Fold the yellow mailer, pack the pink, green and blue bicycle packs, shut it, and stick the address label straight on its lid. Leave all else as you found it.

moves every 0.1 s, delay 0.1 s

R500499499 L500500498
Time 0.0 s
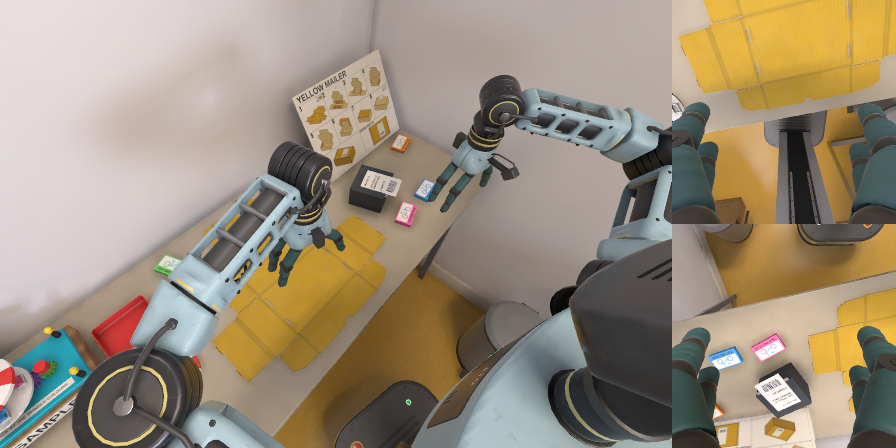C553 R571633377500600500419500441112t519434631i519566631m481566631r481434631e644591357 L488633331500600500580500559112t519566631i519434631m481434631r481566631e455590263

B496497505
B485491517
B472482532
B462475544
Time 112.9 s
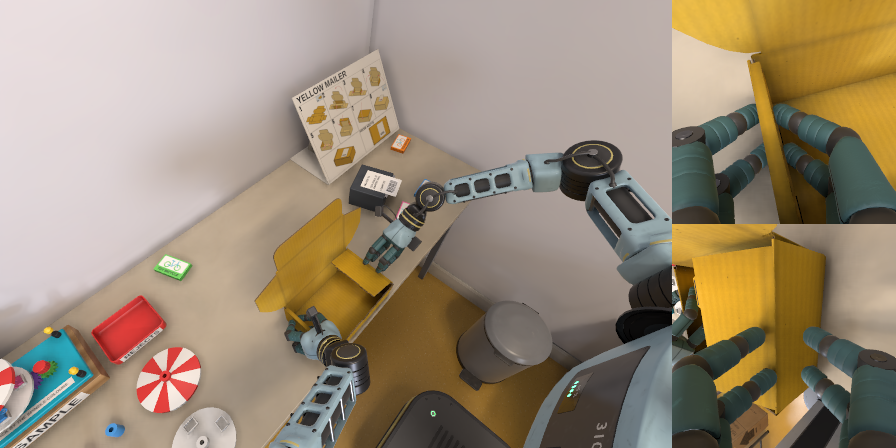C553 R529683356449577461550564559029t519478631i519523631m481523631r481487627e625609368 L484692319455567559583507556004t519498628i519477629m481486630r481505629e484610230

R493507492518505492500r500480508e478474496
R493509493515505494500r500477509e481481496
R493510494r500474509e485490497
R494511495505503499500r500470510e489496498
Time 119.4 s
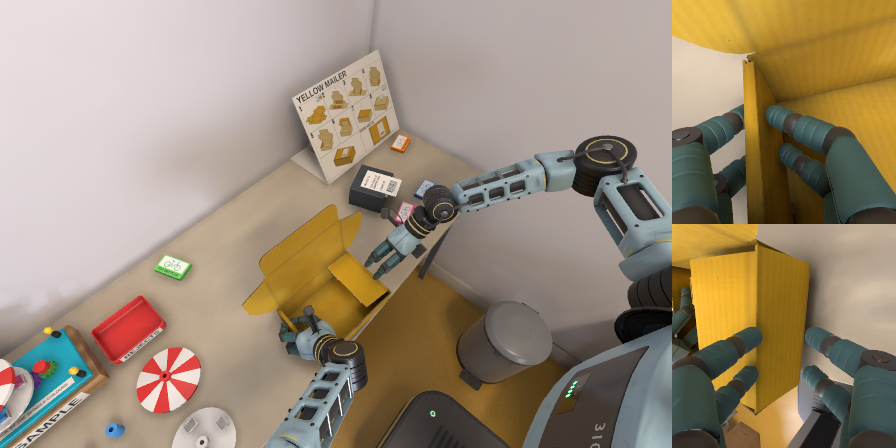C553 R530680352445578470554560559032t519476631i519524631m481524631r481468632e630606368 L480692318450567555581514557004t519493626i519472630m481483631r481502628e484609232

R493503499480500512500r500474499 Li500529489m500536480
R493503499480500512500r500479499
R498503501484500510500r500515501 Lt500487491i500523492m500535480
R499501501t500505499i500491498m500491498r500508501
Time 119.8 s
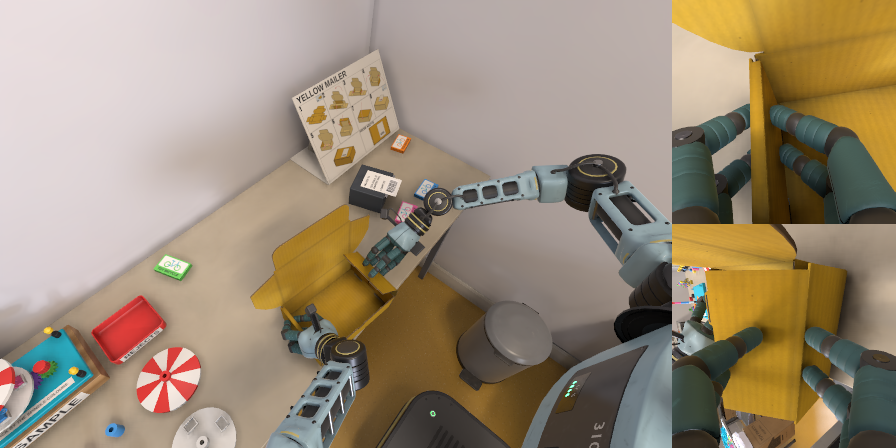C553 R528680352436560452543580542032t519476631i519524631m481524631r481444631e633616367 L482692318450567556582514556004t519495626i519475630m481483631r481502628e484609232

R500500500496501503500r500508501
Rt500505499i500492498m500491498r500503500
Rt500504500i500494499m500493499r500504500
Rt500504500m500494499r500505500
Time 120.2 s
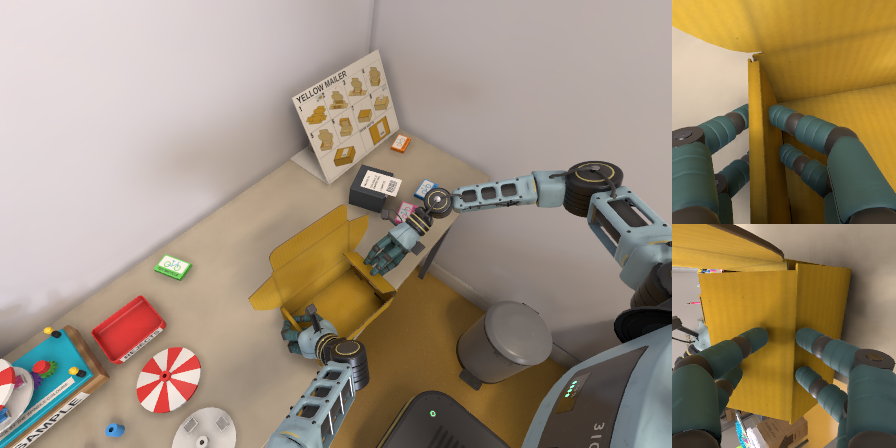C553 R528680352433555450540584538020t519480630i519517629m481518630r481455632e634620366 L482692318450567556582514556004t519495626i519475630m481483631r481502628e484609232

Ri500496500m500495499
Rt500504499i500496499m500495498r500504499
R501500500m500494499r500504499
Rt500503499i500497499
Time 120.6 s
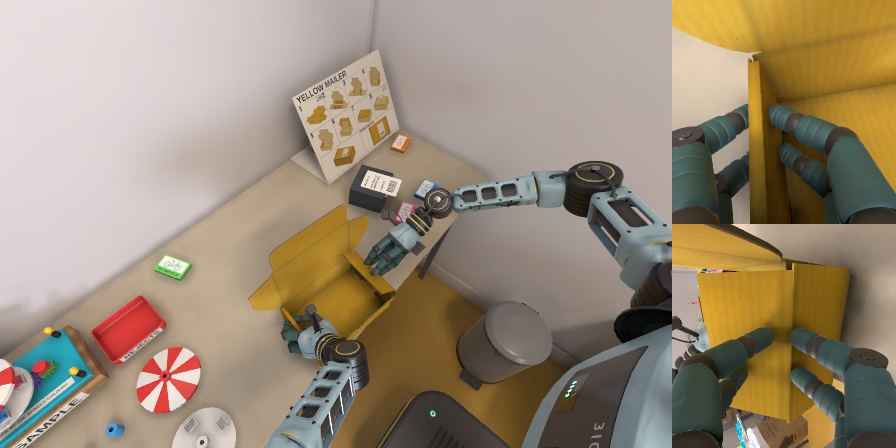C553 R528680352433555450540584538010t519485629i519512629m481513629r481460632e634620366 L482692318450567556582514556004t519495626i519475630m481483631r481502628e484609232

Rt500502500i500497500
Rt500489502i500514503m500516502r500513499
Rm500519502
Rm500519501
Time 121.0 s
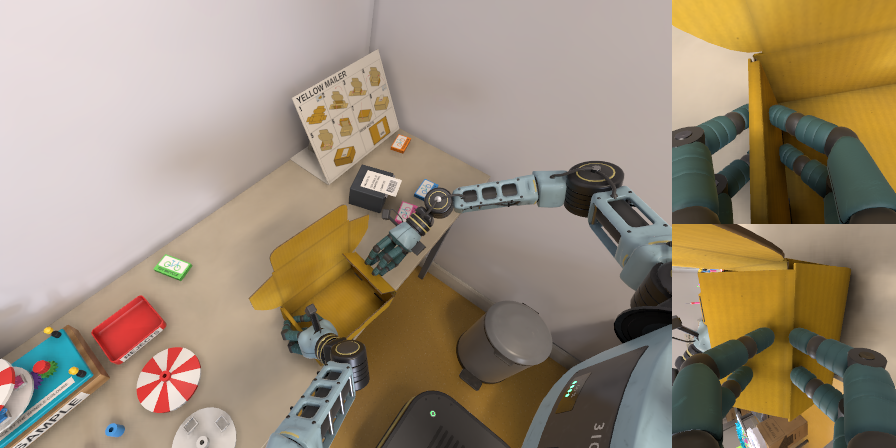C553 R529680352433555450540584538017t519482630i519515630m481517630r481468631e634620366 L482692318450567556582514556004t519495626i519475630m481483631r481502628e484609232

Rm500510501r500505500
Rm500500501r500503500
Rm500496500r500503500 Lt499486490r500477484
Rm500495500
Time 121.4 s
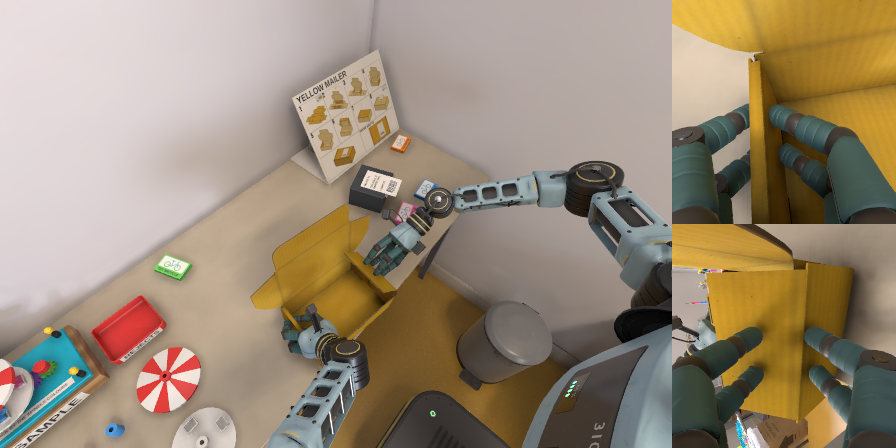C553 R529680352433555450540584537032t519476631i519524631m481529631r481474631e634620366 L482692318450567556582514556004t519495626i519475630m481483631r481502628e484609232

hold
Rr500502500
R499501499t500493500i500507500m500505500r500494500
R498500496501501500500r500492500
R497500494501502500500r500491500
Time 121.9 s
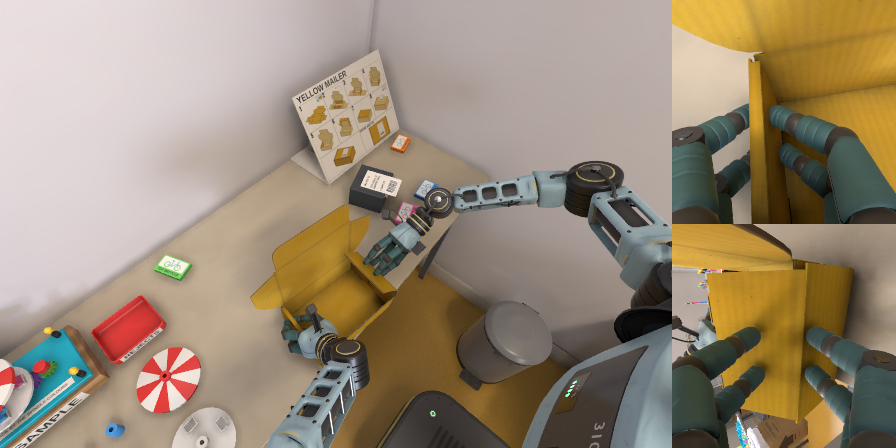C553 R528680352433555450540584537039t519472631i519527631m481527631r481474631e634620366 L482692319450567556582515556004t519495626i519475630m481483631r481502628e484609232

R497500493502503499500
R496500492501503499500r500496500
R496500492502503499500m500501500r500499500
R496501492504503497500r500501500
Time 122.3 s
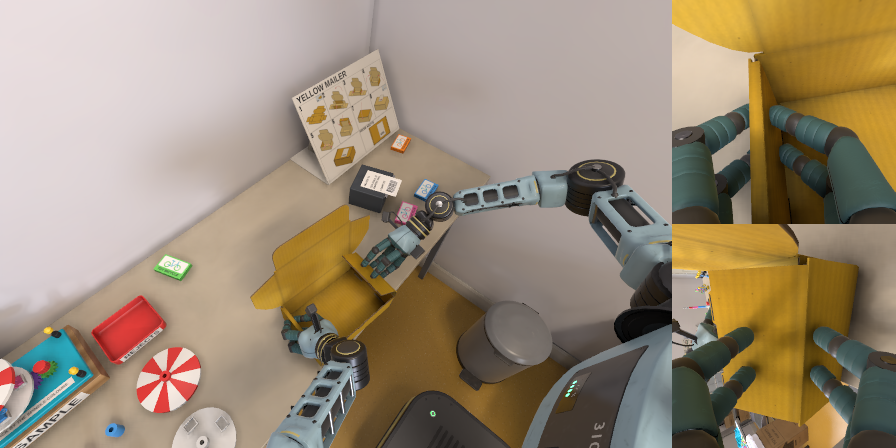C553 R527680350432556452542583538046t519469631i519531631m481531631r481467631e634619367 L482692319450567556582515556004t519495626i519475630m481483631r481502628e484609232

R497501492508503493500r500502500
R497502492512502490500
R497502493514502488500r500502500e478466504
R497503494515503487500e474463502
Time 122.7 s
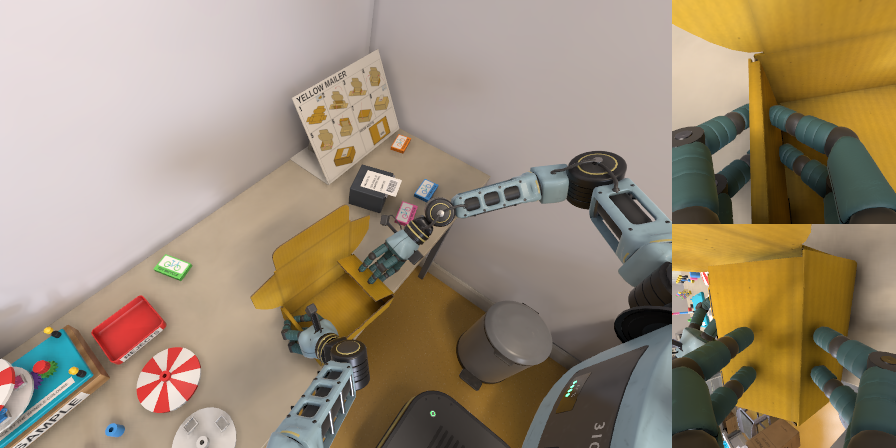C553 R526681348435564459548576542046t519469631i519531631m481532631r481467631e632615367 L482692319450567556582515556004t519495626i519475630m481483631r481502628e484609232

R497503495516503487500
R497504495516503487500e470468497
R497505495517503487500r500501500e469475495
R496506496517503488500r500501500e471482494
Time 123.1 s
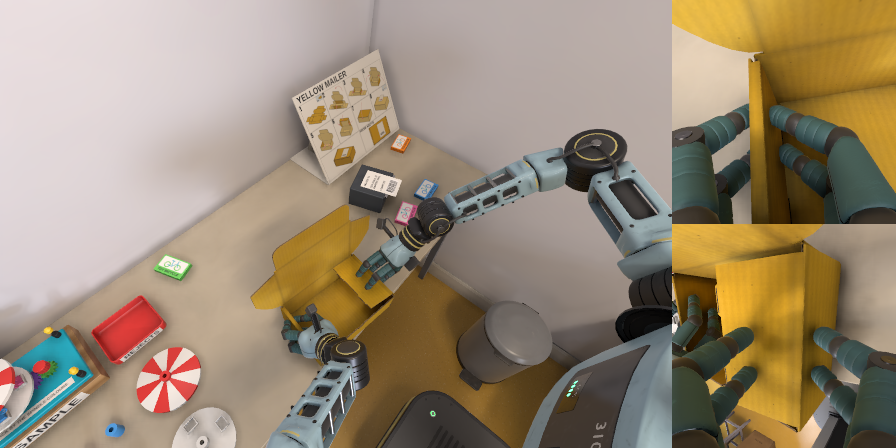C553 R526682346446581476562557554046t519469631i519531631m481532631r481469631e623602368 L482692319450567556582515556004t519495626i519475630m481483631r481502628e484609233

R496507496518503488500e470488493 Lt500485489i500523492m500535481
R496508497518503489500e471496493
R496510497518503490500e470498492
R496509498515502493500e475501493
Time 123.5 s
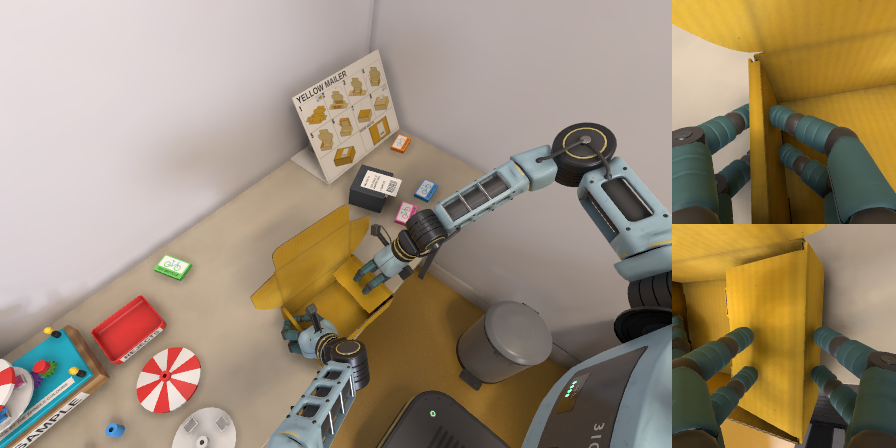C553 R525685346457590493570538561046t519469631i519531631m481532631r481469631e613597366 L482693318450567556582515556004t519495626i519475630m481483631r481502628e484609232

R497505499510501496500
R499502500505501498500r500500501
R500502500
hold
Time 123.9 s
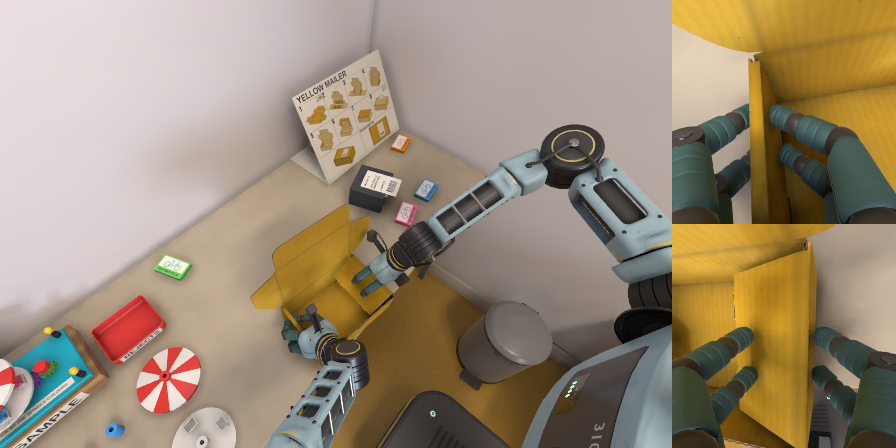C553 R524686345463593507573524564046t519469631i519531631m481532631r481469631e607597364 L482692318450567556582514556004t519495626i519475630m481483631r481502628e484609233

hold
hold
R500504502506501501500t500505500i500495500m500495500e498505500
R499507504512502503500e496510500
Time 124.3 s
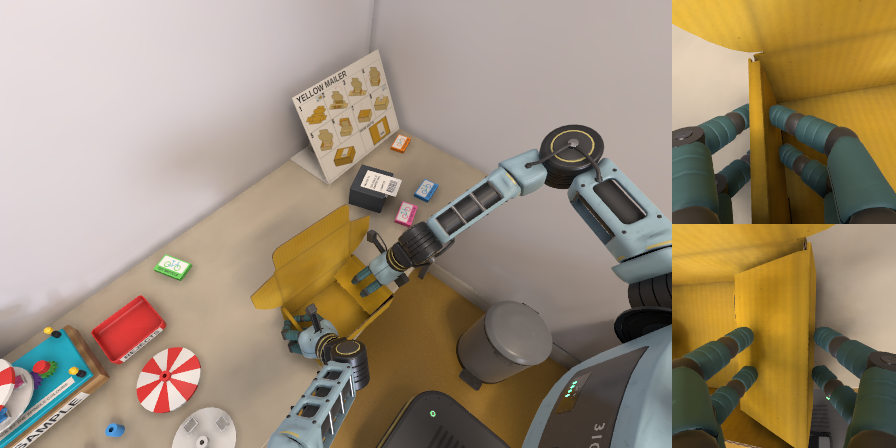C553 R524687345463593507573524564046t519469631i519531631m481532631r481469631e606597364 L482693318450567556582514556004t519495626i519475630m481483631r481502628e484609232

R498509505517503504500t500505500i500495500m500495500r500501500e490514498
R498510506518503505500t500505500i500495500m500501500r500501500e487511496
R498510506519503505500t500505500i500495500
R499511506519502506500t500505500i500495500r500501500
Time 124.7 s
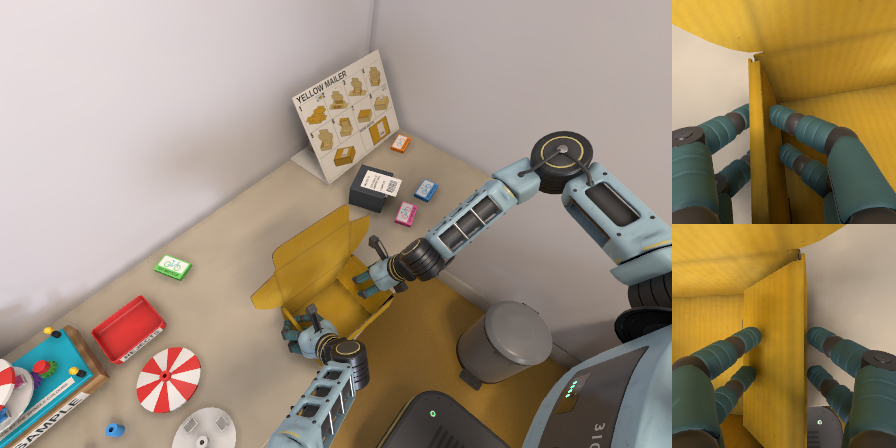C553 R523689348460588526574515565033t519476631i519525631m481529631r481467632e604601364 L482693318450567556582514556004t519495626i519475630m481483631r481502628e484609233

R499510506519502505500t500505500i500495500r500501500
R499509506518502505500t500505500i500495500 Lt499485488r500477485
R500507505516501504500t500505500i500495500r500501500
R501506504513500503500t500504499i500493498m500492499r500508499
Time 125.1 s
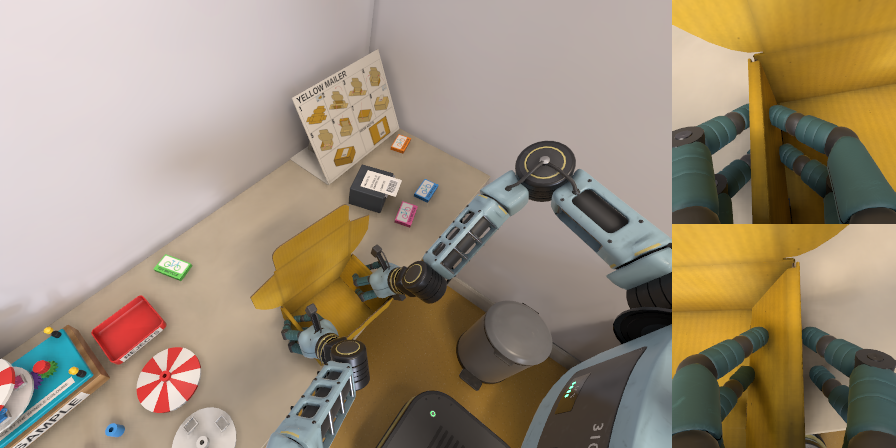C553 R523692350455577545575505566023t519481631i519520631m481530631r481467631e598604362 L482692319450567556582514556004t519495626i519475630m481483631r481502628e484610232

R502505504507500503500t500512495i500481492m500478494r500523494
R503503504502501504500t500520491i500471485m500467487r500534488
R504501504497501506500t500519490i500469483m500470486r500531488
R504500503495500507500m500479490r500522491
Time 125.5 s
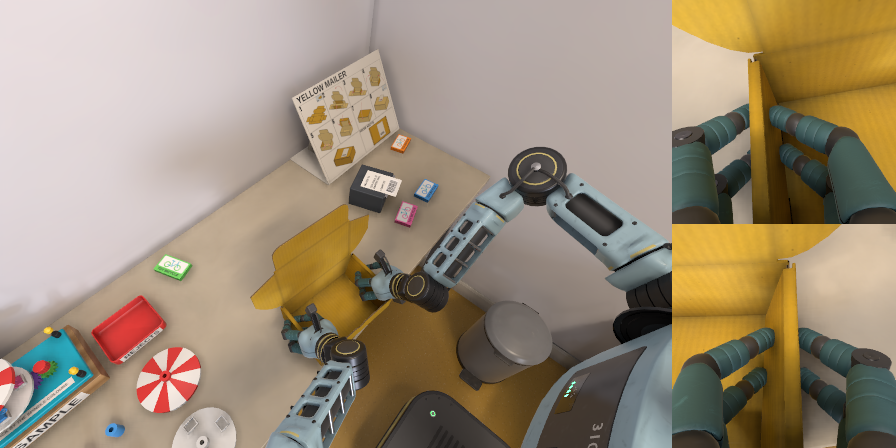C553 R523693351452571551575503566011t519487629i519514629m481515628r481479629e596607361 L482693319451567555582514556004t519495626i519475630m481483631r481502628e484610232

R503500503494500506500t500514493i500476487m500484493r500517494
R503500502495500505500t500517492i500476486m500482491r500516493
Ri500478487r500511495
Ri500480488m500484492r500508496
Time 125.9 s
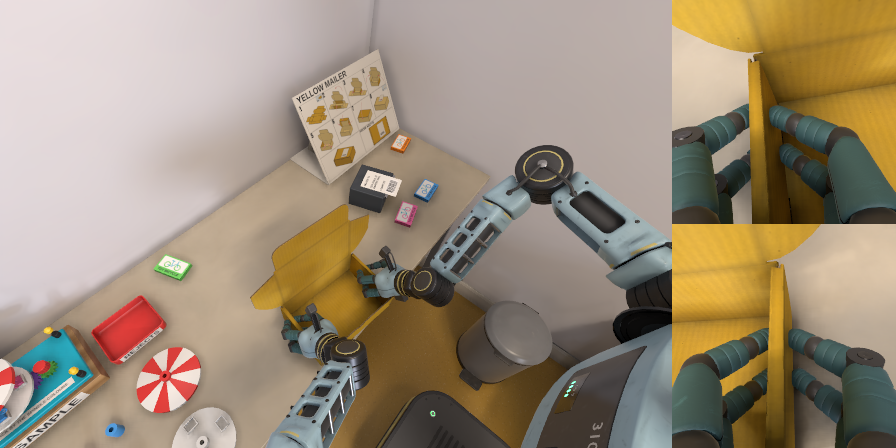C553 R524693352447570547575513565004t519488628i519508627m481512627r481489627e601608363 L482693319451567555582514556004t519495626i519475630m481483631r481502628e484610232

R500500499i500481489r500504499
hold
hold
R498500501499499501500 L502504500501499498500
R496500503499498501500 L503503500501498499500
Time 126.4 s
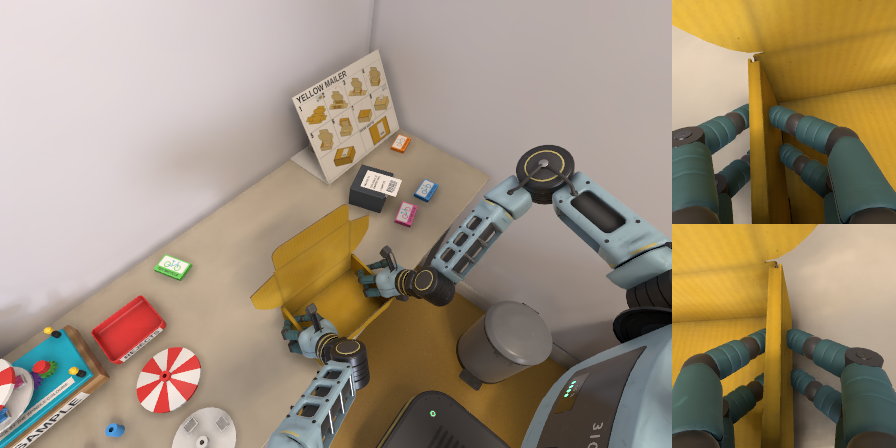C553 R524693352447570547574513565004t519488628i519508627m481511626r481490627e602608363 L482692319451567555582514556004t519495626i519475630m481483631r481502628e484610232

R492499507499495501500 L503502500501495499500
R488499509500493500500 L502503499501493499500
R486499510500491500500e506502502 L502503499501491499500t500484487i500522492r500477484e502505505
R486499509500492500500e505503502 L502503499501491499500
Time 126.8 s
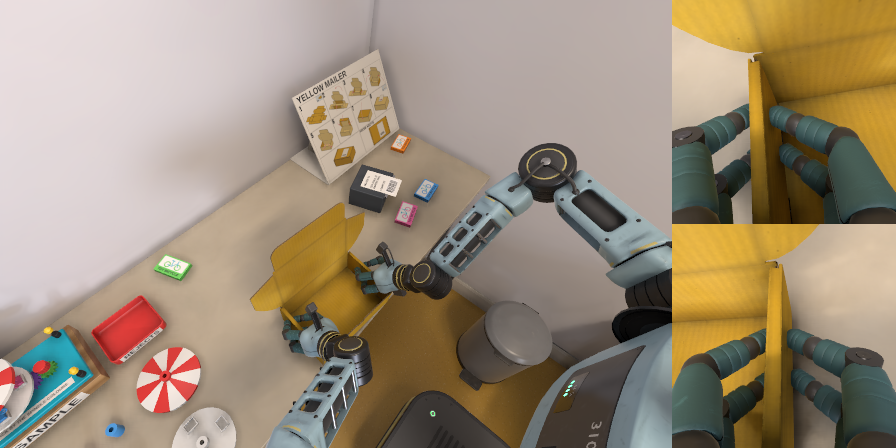C553 R522693354444571544571513569004t519488628i519508627m481511626r481490627e603607364 L482692319448567553579514560004t518495626i519475630m481482631r481502628e485610234

R489499506503494499500e500503500 L502504500
R493499502507497497500m500484492r500503499 L502506500
R496498499510499495500 L501508500
R497499498511501494500 L501510500
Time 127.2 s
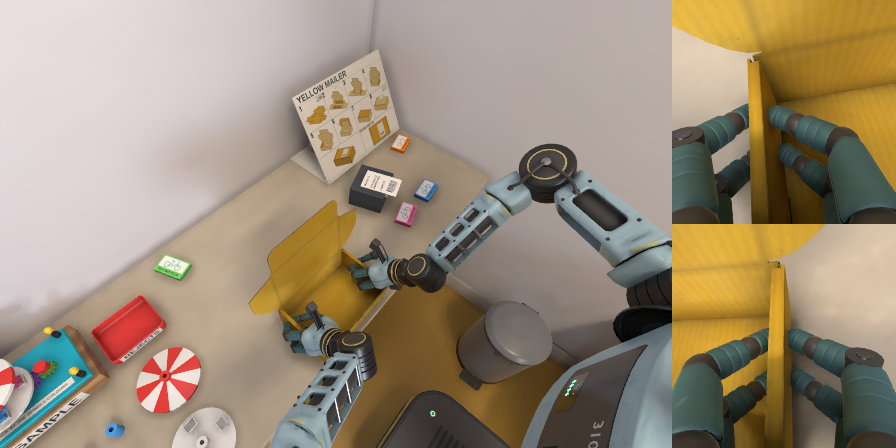C553 R519693357443570542565508575003t519489628i519508628m481511626r481490627e604608364 L481693318444567549574514566004t519494625i519474630m481482631r481502628e486611235

R497500498512501494500 Lt500489494i500526490m500536480r500476483
R497501498511501495500
R496503498508500497500i500478487r500505498
R496504498505500499500
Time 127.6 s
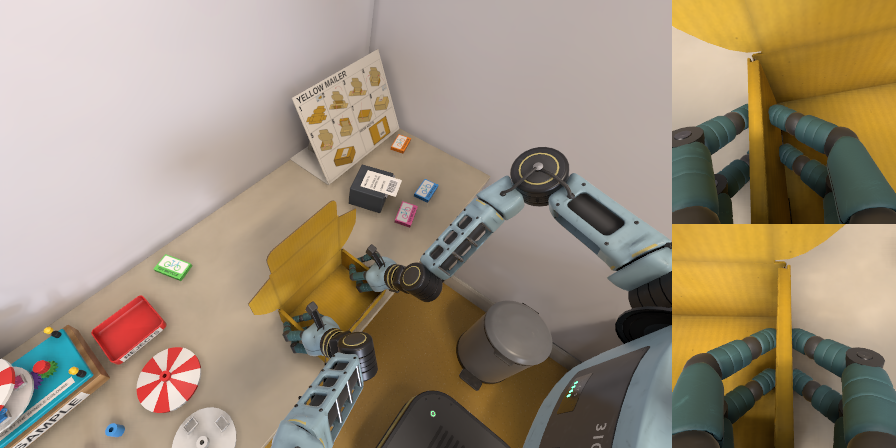C553 R519693357448568551566493575004t519490628i519510628m481509626r481488627e598608361 L481693318443567549574515566004t519495626i519475630m481482631r481502628e486612236

R496506498504501501500i500478486m500488493r500507497
R496506498504501502500
hold
Rt499512494m500487493r500515493
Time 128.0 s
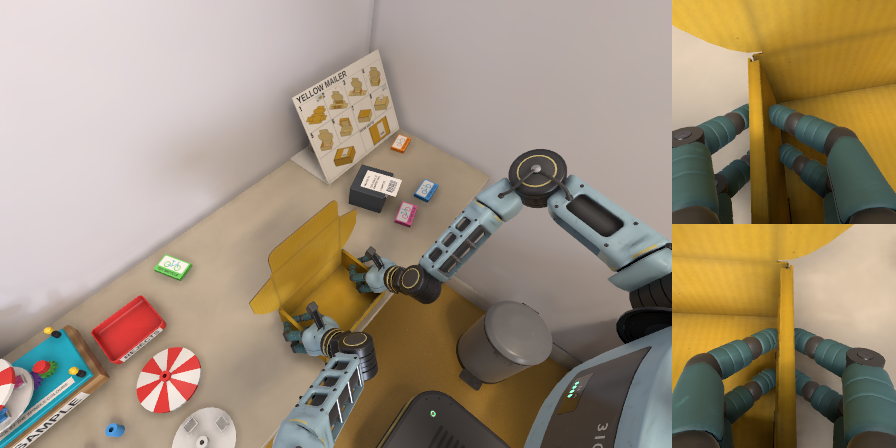C553 R519693357448568552565492575004t519490628i519510628m481508626r481487627e597608361 L482693319443566549574515566004t519495626i519475630m481482631r481502628e486612236

hold
hold
R496508499504501503500
R495510499505501503500
R495513499505501504500
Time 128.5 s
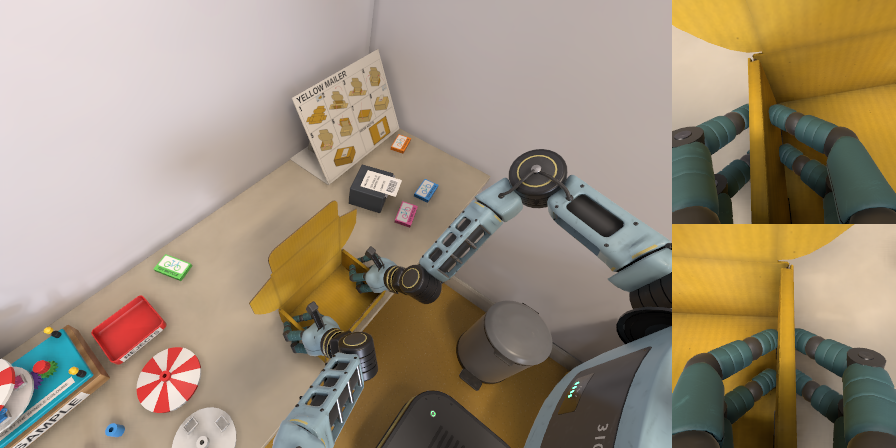C553 R519693357448568552565492575004t518490627i519510628m481508626r481488627e597608361 L482693319443566549574515566004t519495626i519475630m481482631r481502628e486612236

R495515500506501504500
R495515500
hold
hold
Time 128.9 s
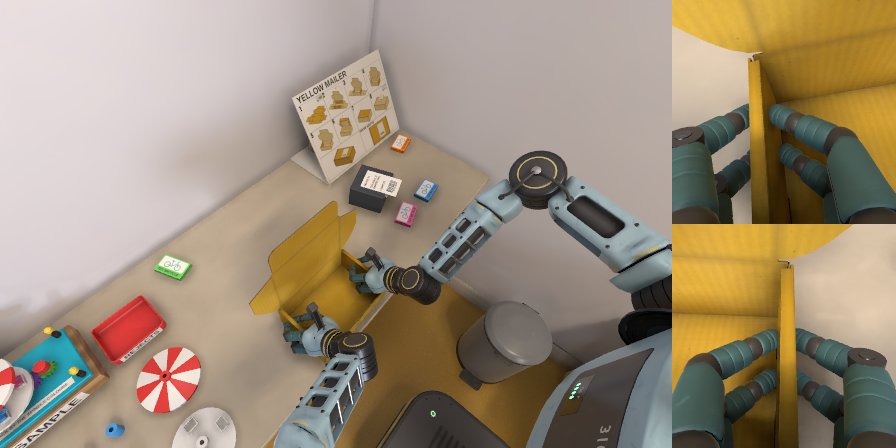C553 R519694357448568552565492575004t518491627i519511628m481509626r481488627e596609361 L482693318443566549574515566004t519495626i519475630m481482631r481502628e486612236

R497502501500500500500 L497502501500500500500
hold
hold
hold
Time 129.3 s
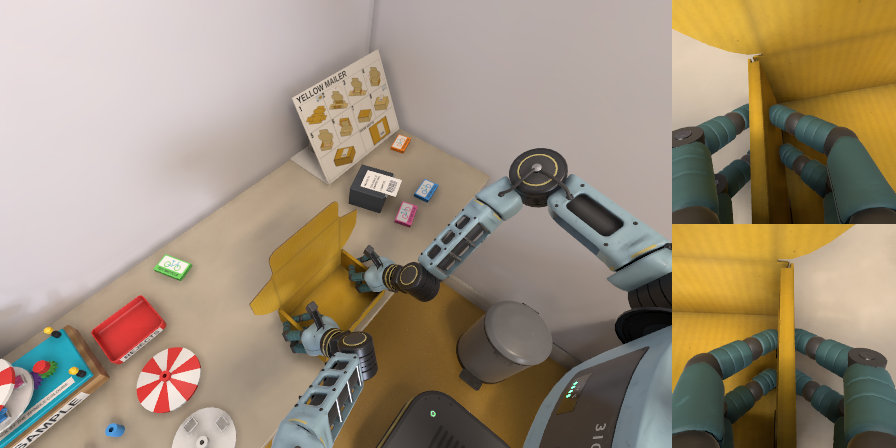C553 R519694357449570550565493576003t518490627i519510628m481509626r481488627e597608361 L481692318443566548574516566004t519495626i519475630m481483631r481502628e486612236

L500503500
Rt500507497i500487494m500493497r500508497
R499501500t500501500i500499500m500499500r500501500
R499499500t500498500i500502500m500502500r500498500
R499498500t500496500i500503500m500504500r500496500
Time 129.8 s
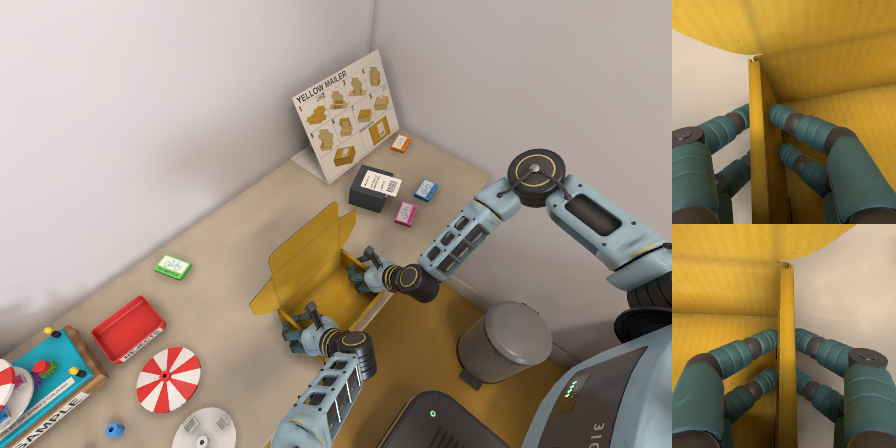C553 R518693357449569552565492575006t518489628i519512628m481510626r481487627e597608361 L481692319443566548574515566004t519495627i519475630m481483631r481502628e486612236

R499497500t500491501i500508501m500508502r500492501
Rt500489502i500511502m500512503r500489502
R505491497498500499500t500491502i500511502m500510504r500492503
R514475491491501498500t500494502i500507502m500508503
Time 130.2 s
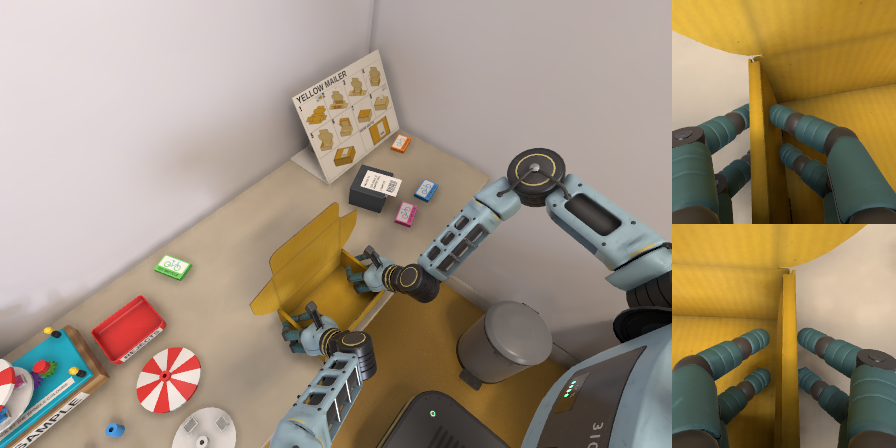C553 R518692357448568552565492575024t518480629i519520630m481519628r481479629e597608361 L481692319443566548574515566004t519495627i519475630m481483631r481502628e486612236

R522463488483501496500r500498502
R527460490477500496500t500498501m500503501r500499501
R530465495472498496500e561479515
R531470500470497498500r500499500e567489512
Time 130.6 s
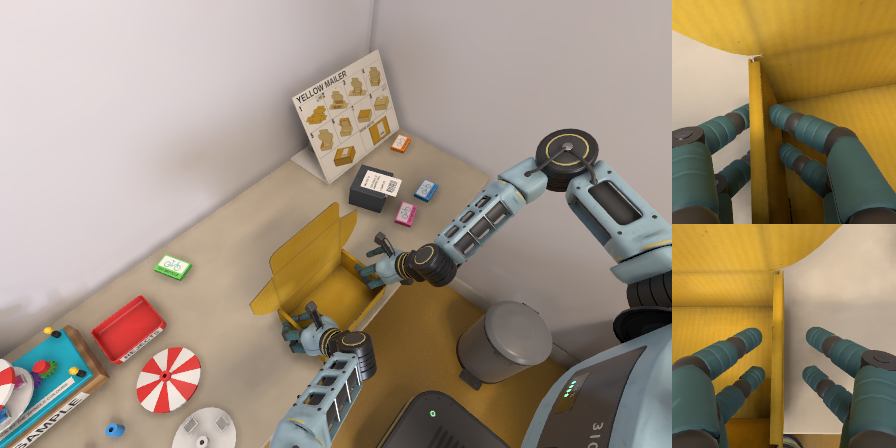C553 R524683354451577541566502575033t518475631i519525631m481524631r481475631e607600365 L481692319443566548574515566004t519495627i519475630m481483631r481502628e486612236

R534476504469496499500e572500508
R538481509469495501500e575510502
R543486513470493503500m500501500e575518495 L500503500
R546489515470493505500e573520489
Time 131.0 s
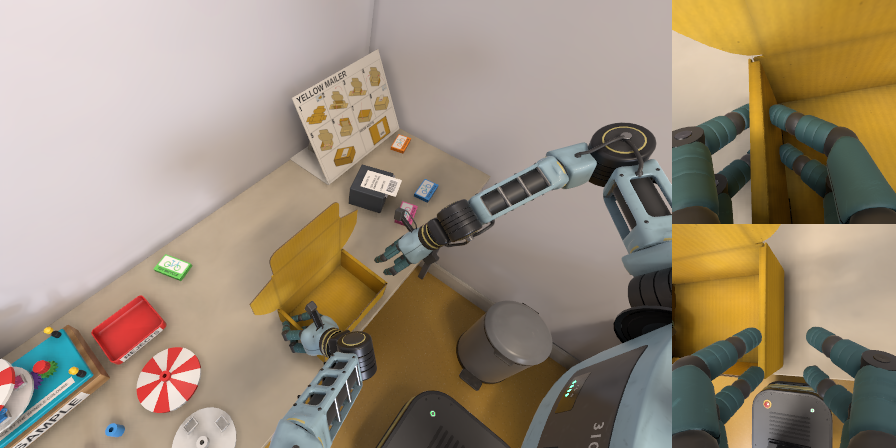C553 R538674354451587504562531572034t518475631i519525631m481525631r481475631e632598367 L481692319443566548574515566004t519495627i519475630m481483631r481502628e486611236

R547490516470492506500
R547491516470492506500
R539492514475493506500
R524494509484496504500
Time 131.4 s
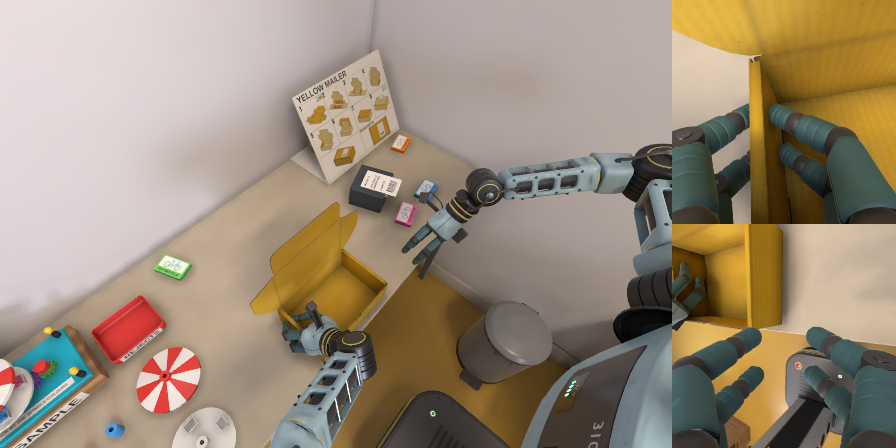C553 R554670359446579470552559561034t518475631i519525631m481525631r481475631e655605362 L481692319443566548574515566004t519495627i519475630m481483631r481502628e486612236

hold
R502499500
Lt500488491r500476482
hold
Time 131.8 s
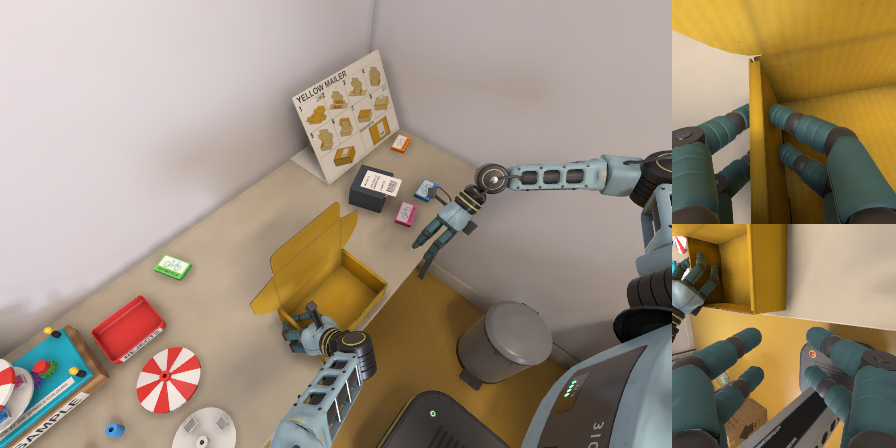C553 R558669360445574461549566557034t518475631i519525631m481525631r481475631e659607360 L481692319443566548574515566004t519495626i519475630m481483631r481502628e486612236

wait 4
L500501500t500493496i500515495m500521491r500486491
L500499499t500499500i500501500m500502500r500499500
L499498499t500502500i500498500m500498500r500502500
R500499498 L499499498t500504500i500496500m500496500r500504500
L499499497t500514501i500491500m500492499r500512500
